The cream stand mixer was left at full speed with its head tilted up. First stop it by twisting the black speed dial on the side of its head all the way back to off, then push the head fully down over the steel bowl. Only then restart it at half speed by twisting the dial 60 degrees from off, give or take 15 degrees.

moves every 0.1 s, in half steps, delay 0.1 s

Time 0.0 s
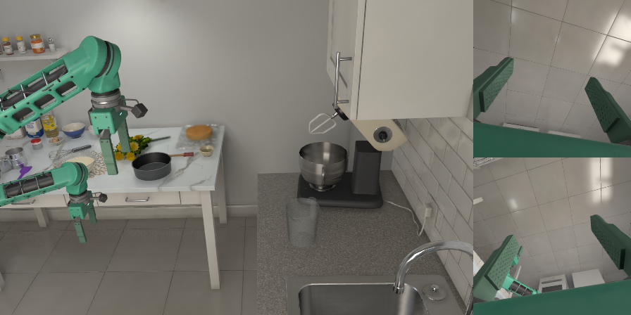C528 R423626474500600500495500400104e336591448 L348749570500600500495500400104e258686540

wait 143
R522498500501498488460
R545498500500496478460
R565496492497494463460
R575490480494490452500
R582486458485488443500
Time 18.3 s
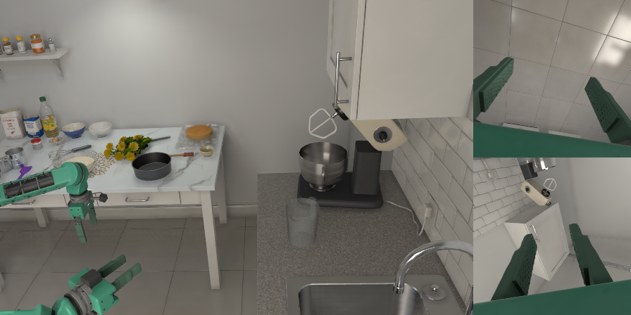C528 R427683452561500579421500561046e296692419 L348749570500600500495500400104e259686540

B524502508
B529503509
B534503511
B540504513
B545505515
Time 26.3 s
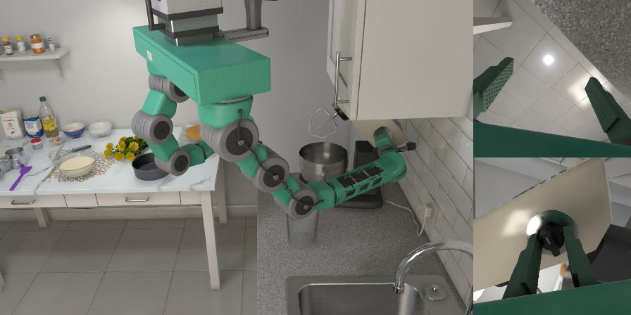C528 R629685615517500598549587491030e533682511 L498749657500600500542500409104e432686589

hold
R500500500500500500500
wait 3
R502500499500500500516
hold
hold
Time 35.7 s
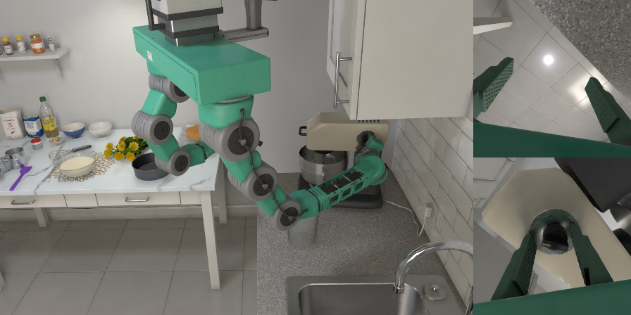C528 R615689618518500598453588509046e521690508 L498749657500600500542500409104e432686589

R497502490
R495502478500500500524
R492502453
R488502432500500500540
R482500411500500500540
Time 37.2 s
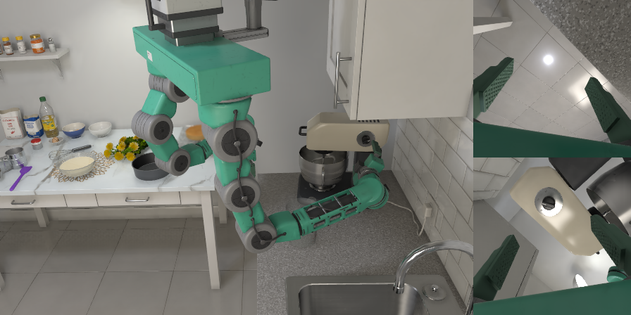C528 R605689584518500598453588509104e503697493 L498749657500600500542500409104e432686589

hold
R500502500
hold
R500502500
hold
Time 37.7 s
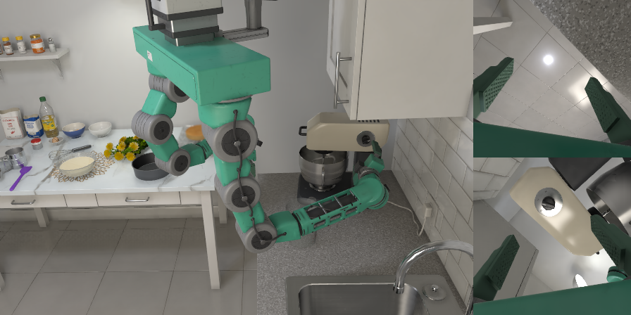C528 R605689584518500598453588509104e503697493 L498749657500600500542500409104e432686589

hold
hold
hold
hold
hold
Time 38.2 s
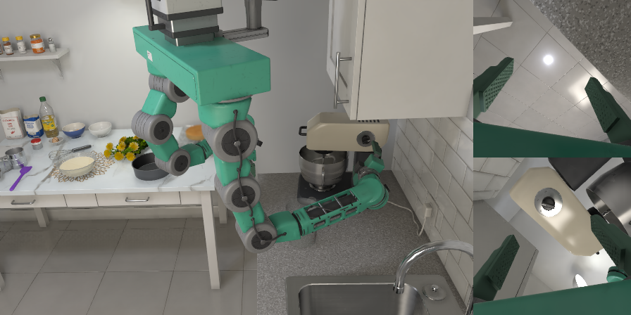C528 R605689584518500598453588509104e503697493 L498749657500600500542500409104e432686589

hold
hold
hold
hold
hold
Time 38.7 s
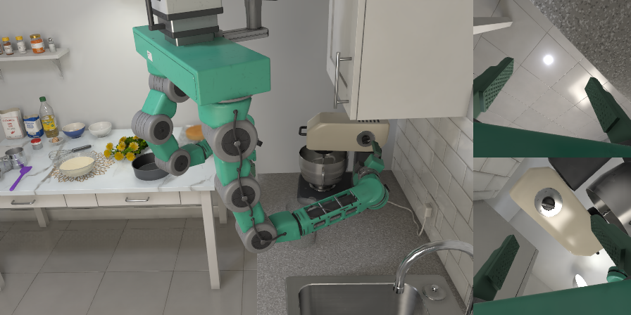C528 R605689584518500598453588509104e503697493 L498749657500600500542500409104e432686589

hold
hold
hold
hold
hold
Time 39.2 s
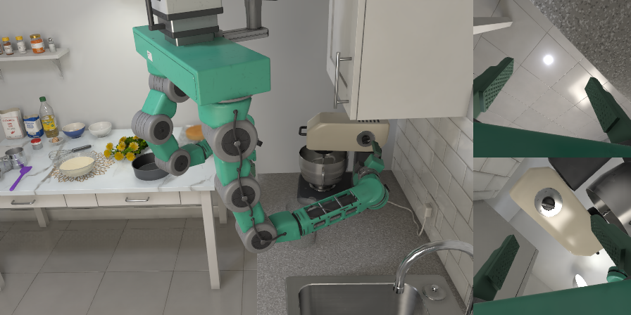C528 R605689584518500598453588509104e503697493 L498749657500600500542500409104e432686589

hold
hold
hold
hold
hold
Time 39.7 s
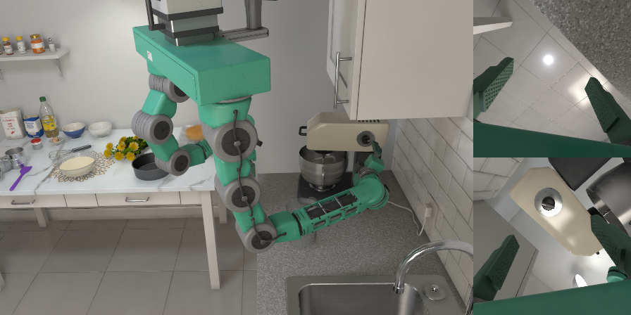C528 R605689584518500598453588509104e503697493 L498749657500600500542500409104e432686589

hold
hold
hold
hold
hold
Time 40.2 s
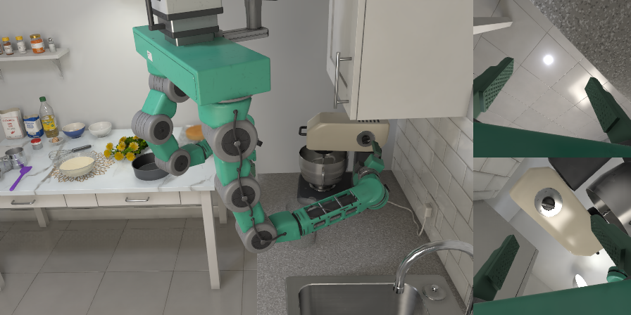C528 R605689584518500598453588509104e503697493 L498749657500600500542500409104e432686589

hold
hold
hold
hold
hold
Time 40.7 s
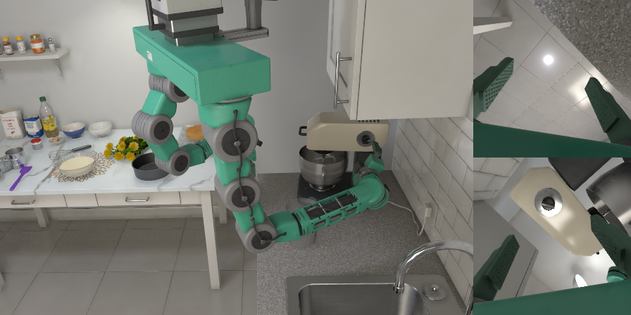C528 R605689584518500598453588509104e503697493 L498749657500600500542500409104e432686589

hold
hold
hold
hold
hold
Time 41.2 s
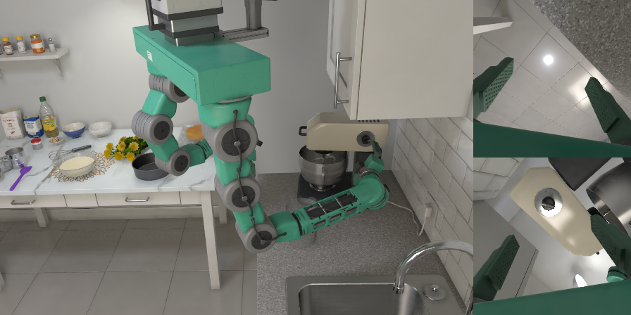C528 R605689584518500598453588509104e503697493 L498749657500600500542500409104e432686589

hold
hold
hold
hold
hold
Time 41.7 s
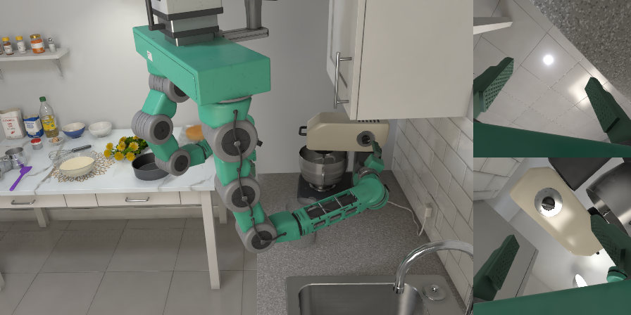C528 R605689584518500598453588509104e503697493 L498749657500600500542500409104e432686589

hold
hold
hold
hold
hold
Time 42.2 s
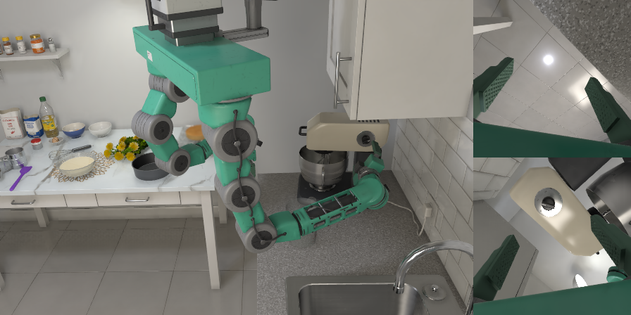C528 R605689584518500598453588509104e503697493 L498749657500600500542500409104e432686589

done
